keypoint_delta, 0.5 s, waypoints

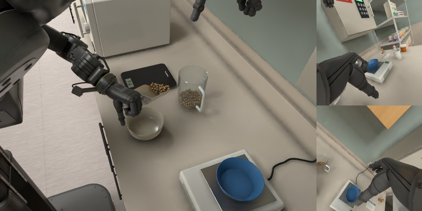R 109 203 419, 0 100 0, 94 0 34, 81, tips 13 -10 103, 18 89 104, 3 90 105, -11 90 102, -24 88 86. L -71 528 432, 28 83 -48, -88 42 23, 23, tips 3 3 104, 17 -34 54, 4 -31 54, -7 -30 52, -17 -36 86. Camera 737, 0 73 68, 100 1 0

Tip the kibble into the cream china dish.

R499500501501500499501499499 L451522461487493483498492486t500500500i500498498m499498495r500496500l501502499
